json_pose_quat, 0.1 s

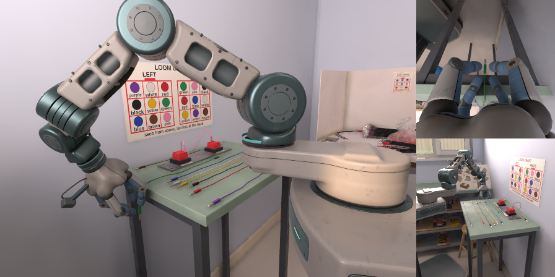R 581 -70 816, -22 -44 -87, 35 -87 35, 28, tips 0 -24 158, 23 0 157, 0 23 157, -23 0 158. Base. Camera 239 434 1120, 22 -95 -22, -98 -22 -4
{"arm": {"position": [0.581, -0.070, 0.816], "rotation": [0.208, 0.955, 0.151, -0.149], "gripper": 0.028, "thumb": [0.000, -0.024, 0.158], "index": [0.023, 0.000, 0.157], "middle": [0.000, 0.023, 0.157], "ring": [-0.023, 0.000, 0.158]}, "base": [0.000, 0.000, 0.000]}

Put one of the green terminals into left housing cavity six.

{"arm": {"position": [0.575, -0.080, 0.809], "rotation": [0.206, 0.955, 0.152, -0.147], "gripper": 0.019, "thumb": [0.000, -0.019, 0.158], "index": [0.018, 0.000, 0.157], "middle": [0.000, 0.019, 0.157], "ring": [-0.018, 0.000, 0.158]}}
